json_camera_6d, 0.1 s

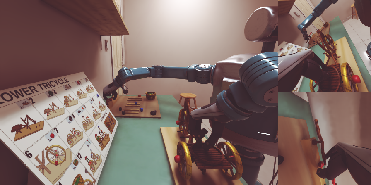R -193 41 876, -5 65 76, -100 3 -9, 18, tips 15 24 124, 15 70 125, 6 44 74. L 175 142 357, 1 97 25, 49 22 -85, 0, tips 15 -38 124, 16 -56 125, 6 -44 74. Base. Camera 1121, -1 -97 -25
{"right": {"position": [-0.193, 0.041, 0.876], "rotation": [0.084, 0.759, -0.646, -0.995, 0.032, -0.092], "gripper": 0.018, "thumb": [0.015, 0.024, 0.124], "index": [0.015, 0.070, 0.125], "middle": [0.006, 0.044, 0.074]}, "left": {"position": [0.175, 0.142, 0.357], "rotation": [0.873, -0.130, 0.470, 0.488, 0.219, -0.845], "gripper": 0.000, "thumb": [0.015, -0.038, 0.124], "index": [0.016, -0.056, 0.125], "middle": [0.006, -0.044, 0.074]}, "base": [0.000, 0.000, 0.000]}

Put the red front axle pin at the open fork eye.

{"right": {"position": [-0.193, 0.042, 0.876], "rotation": [0.085, 0.759, -0.646, -0.995, 0.033, -0.092], "gripper": 0.019, "thumb": [0.015, 0.024, 0.124], "index": [0.015, 0.070, 0.125], "middle": [0.006, 0.044, 0.074]}, "left": {"position": [0.175, 0.146, 0.357], "rotation": [0.873, -0.132, 0.469, 0.487, 0.216, -0.846], "gripper": 0.001, "thumb": [0.015, -0.036, 0.125], "index": [0.015, -0.059, 0.127], "middle": [0.006, -0.044, 0.074]}, "base": [0.000, 0.000, 0.000]}
